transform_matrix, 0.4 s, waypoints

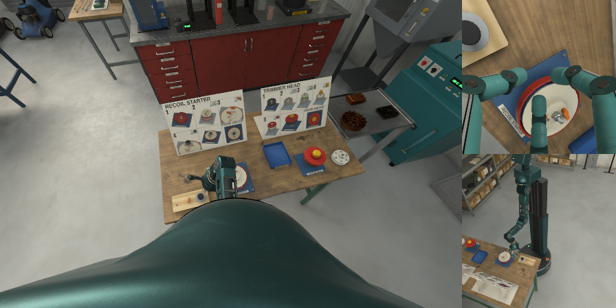R 437 122 105, 41 13 -91, 79 -54 28, 32, tips 0 -24 152, 21 12 152, -21 12 152. Base. Camera 97 6 918, 52 4 -86, 9 -100 0
matrix: 0.452 0.794 0.405 0.437 0.832 -0.539 0.127 0.122 0.320 0.280 -0.905 0.105; gripper: 0.032; thumb: 0.000 -0.024 0.152; index: 0.021 0.012 0.152; middle: -0.021 0.012 0.152
base: 0.000 0.000 0.000

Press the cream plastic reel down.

matrix: 0.101 0.982 0.157 0.370 0.986 -0.120 0.114 0.217 0.131 0.143 -0.981 0.069
